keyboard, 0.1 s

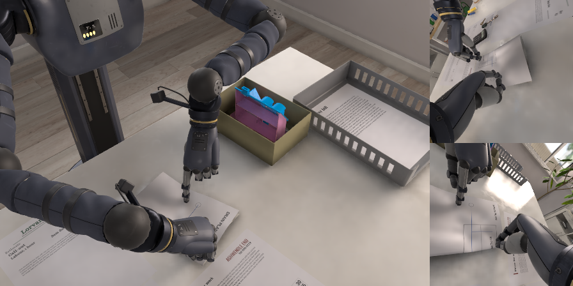R -52 748 432, 5 100 2, 91 -6 42, 0, tips 13 40 125, 18 49 125, 7 44 68, -10 41 60, -22 40 55. L -57 745 630, 3 99 17, 15 -17 97, 0, tips 32 -78 95, 29 -111 121, 5 -40 64, -10 -38 59, -22 -37 55. Camera 764, -2 71 70, 100 2 0

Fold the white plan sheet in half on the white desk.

R> a2 r9 w2 middle 0 0 -1 ring 0 0 -2 little -1 0 -1 L> index 0 1 -1
